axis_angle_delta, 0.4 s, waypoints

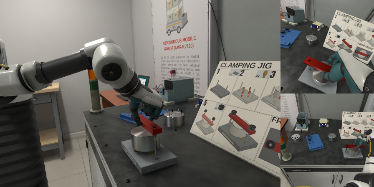R 473 -607 96, 6 34 -94, 100 -9 3, 12, tips 15 28 124, 15 65 125, 7 45 62, -10 43 56, -22 42 51. Base. Camera 221 -1089 282, 44 88 -19, 89 -46 -6

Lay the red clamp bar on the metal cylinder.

position: 0.1 -0.1 -1.2; gripper: 0.0; thumb: 0.2 1.7 -0.5; index: 0.3 -1.8 -0.6; middle: 0.0 0.0 0.1; ring: 0.0 0.0 0.0; little: 0.1 -0.1 0.0
base: 0.0 0.0 0.0
